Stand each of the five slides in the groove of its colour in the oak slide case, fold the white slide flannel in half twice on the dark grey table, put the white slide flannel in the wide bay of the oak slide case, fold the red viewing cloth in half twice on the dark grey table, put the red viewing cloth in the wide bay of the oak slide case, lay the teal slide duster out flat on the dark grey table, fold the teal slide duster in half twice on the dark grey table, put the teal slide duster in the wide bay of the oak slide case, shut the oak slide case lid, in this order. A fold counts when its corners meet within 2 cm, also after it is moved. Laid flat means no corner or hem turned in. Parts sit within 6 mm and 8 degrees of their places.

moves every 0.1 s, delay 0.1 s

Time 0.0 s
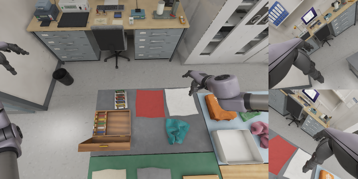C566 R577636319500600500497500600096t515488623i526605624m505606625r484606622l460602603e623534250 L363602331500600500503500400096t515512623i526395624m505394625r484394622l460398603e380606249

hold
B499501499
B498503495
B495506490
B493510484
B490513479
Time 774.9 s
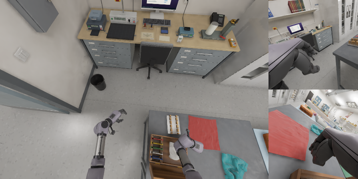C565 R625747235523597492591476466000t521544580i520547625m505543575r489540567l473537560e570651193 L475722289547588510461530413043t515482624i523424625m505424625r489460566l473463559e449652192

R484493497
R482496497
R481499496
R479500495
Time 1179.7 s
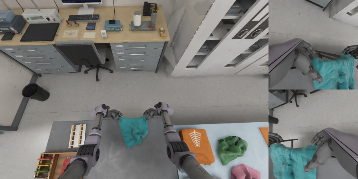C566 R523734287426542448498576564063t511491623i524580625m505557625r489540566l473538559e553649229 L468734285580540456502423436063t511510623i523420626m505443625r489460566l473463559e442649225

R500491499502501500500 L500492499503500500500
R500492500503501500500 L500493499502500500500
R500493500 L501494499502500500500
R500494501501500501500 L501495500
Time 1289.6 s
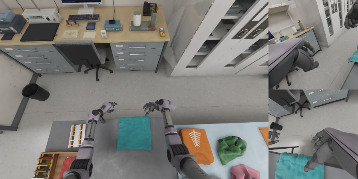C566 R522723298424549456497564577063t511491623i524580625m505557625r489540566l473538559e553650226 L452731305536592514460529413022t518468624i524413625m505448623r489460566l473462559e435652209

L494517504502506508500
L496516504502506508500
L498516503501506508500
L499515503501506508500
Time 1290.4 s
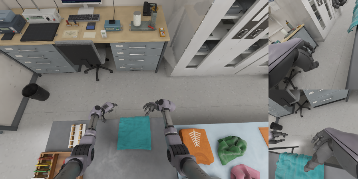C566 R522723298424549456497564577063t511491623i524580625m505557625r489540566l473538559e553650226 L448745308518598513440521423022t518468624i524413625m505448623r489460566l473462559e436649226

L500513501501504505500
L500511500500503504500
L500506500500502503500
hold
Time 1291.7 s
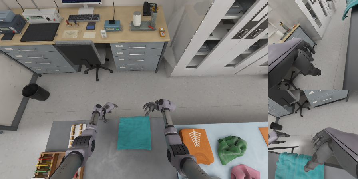C566 R522723298424549456497564577063t511491623i524580625m505557625r489540566l473538559e553650226 L448750308511599513434517427049t513496625i524420625m505444625r489460566l473462559e436645235

Lt498511498
hold
Lt499508498
Lt499508497
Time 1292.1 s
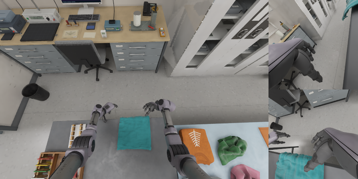C566 R522723298424549456497564577063t511491623i524580625m505557625r489540566l473538559e553650226 L448750308511599513434517427064t511510623i524420625m505443625r489460566l473462559e436645235

hold
hold
R501501500 L501497501497498499500
R501502499499500500500 L502495501494496498500
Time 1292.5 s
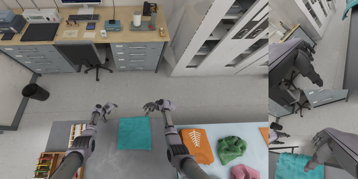C566 R522723298424549456497564577063t511491623i524580625m505557625r489540566l473538559e553650226 L448750308511599513434517427071t510518620i524420625m505443625r489460566l473462559e436645235

R502502499498500500500 L503493501493494497500
R501502499 L503493501492493497500
R501503499498500500500 L504492501491493496500
R502504499498500500500 L504492501491492496500
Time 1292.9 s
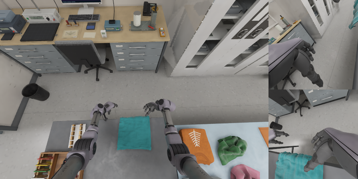C566 R523724297424548455497566575063t511491623i524580625m505557625r489540566l473538559e554650227 L449748308514599504441512420071t510518620i524420625m505443625r489460566l473462559e438646232

R502503500498500500500 L503492501490492496500
R502504498498500500500 L504492501489492496500
R502504498498500500500 L505492502489491496500
R502504499498500500500 L505493501488491496500
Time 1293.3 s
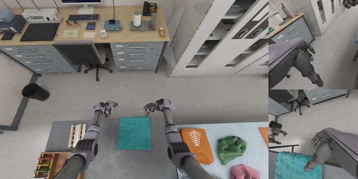C566 R523725297424546454497568573063t511491623i524580625m505557625r489540566l473538559e554649228 L451744308520598491451503413071t510518620i524420625m505443625r489460566l473462559e440647232

R502504499498500499500 L505494500488491495500
R501504499498500499500 L505494501488490495500
R501505498497500500500 L505494500488490495500
R502505498 L506495499487490495500
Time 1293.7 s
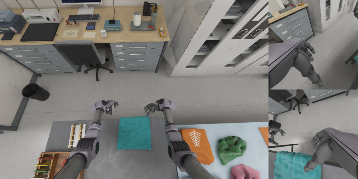C566 R524727296425546453498570571063t511491623i524580625m505557625r489540566l473538559e554649230 L453741308529593478464489407071t510518620i524420625m505443625r489460566l473462559e442646234

R502505499498500500500 L507495497487490495500
R501504499497500500500 L508495497487490495500
R502505499 L508496495487490495500
R502506499498500500500 L508496495487490495500
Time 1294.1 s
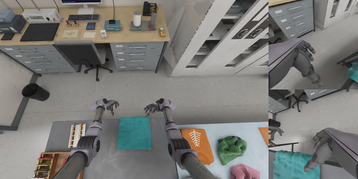C566 R525729296425544451497572569063t511491623i524580625m505557625r489540566l473538559e555648233 L456739306539586467475476406071t510518620i524420625m505443625r489460566l473462559e443645236

R502506499497500499500 L508496493487490495500
R501505500 L508496493487490495500
R501505499498500500500 L508497492487490495500
R501506498498499500500 L508498491487491495500
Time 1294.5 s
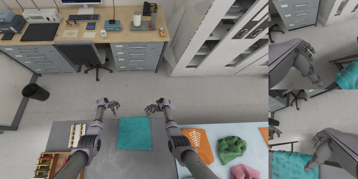C566 R526731295425542449498575566063t511491623i524580625m505557625r489540566l473538559e555647236 L460737304551575458486459410071t510518620i524420625m505443625r489460566l473462559e443645237

R502506499498499500500 L507498491488491495500
R501505500498500500500 L506498492489491496500
R501504499 L506499491489491496500
R501504498498500500500 L506500491489492495500
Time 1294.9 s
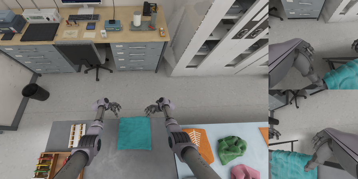C566 R526734295425540448497577563063t511491623i524580625m505557625r489540566l473538559e555645241 L464735299563562453496442419071t510518620i524420625m505443625r489460566l473462559e444645236

R501503498 L505501491489492495500
R500502499499500499500 L504501493490492496500
R500503496 L504501492491493497500
R500503496 L503502491492494497500
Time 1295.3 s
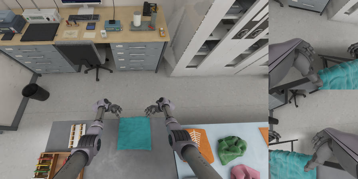C566 R526735294425539447497578562063t511491623i524580625m505557625r489540566l473538559e555644243 L467735296573549453502430429071t510518620i524420625m505443625r489460566l473462559e443645237

R501502497 L503503492492494497500
R501502497 L503503492493495498500
R501501496 L503503493496497499500
R500501496 L503503493499499499500
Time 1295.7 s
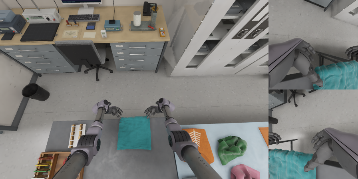C566 R527736292425540447498579562063t511491623i524580625m505557625r489540566l473538559e555644242 L469736292579541455505422438071t510518620i524420625m505443625r489460566l473462559e443645237

R500501496 L503503494
L502502495
R500500498 L501501497
hold
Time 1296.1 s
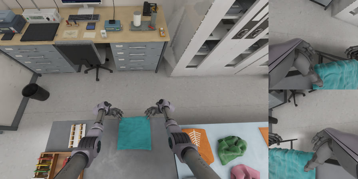C566 R527736291425540447498579562063t511491623i524580625m505557625r489540566l473538559e556645240 L470737290580540455505421438071t510518620i524420625m505443625r489460566l473462559e443646234

hold
hold
hold
hold
R501501496 L502501496
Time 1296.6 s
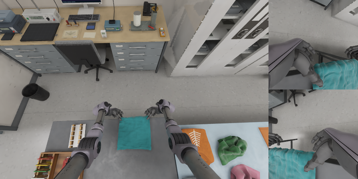C566 R527736291425540447498579562063t511491623i524580625m505557625r489540566l473538559e556645239 L470737289580540455505421438071t510518620i524420625m505443625r489460566l473462559e443646234

R501501492 L505501492
R501501489 L505501490
R500500491 L502501491
R500499495 L500499495
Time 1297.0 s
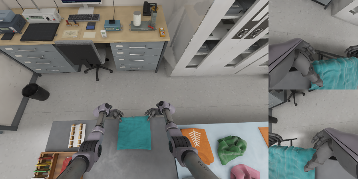C566 R527737287425540447498579562063t511491623i524580625m505557625r489540566l473538559e556647235 L471737286580540455505421438071t510518620i524420625m505443625r489460566l473462559e444647230

R500498496 L500498497
R500496496 L500496497501500500500
R500494496501500500500 L500493497
R500492496502501500500 L500492497502499499500
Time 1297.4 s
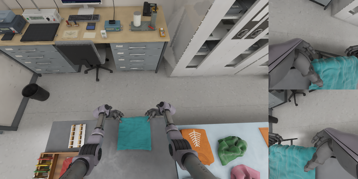C565 R527735287425540447497578562063t511491623i524580625m505557625r489540566l473538560e556648232 L471736285580541455505422437071t510518620i524420625m505443625r489460566l473462559e445649226

R500491496503501500500 L500492497503498499500
R500492497503501500500 L500492498503499499500
R500493497503501500500 L500492498503499499500
R500494498 L500493498503498500500
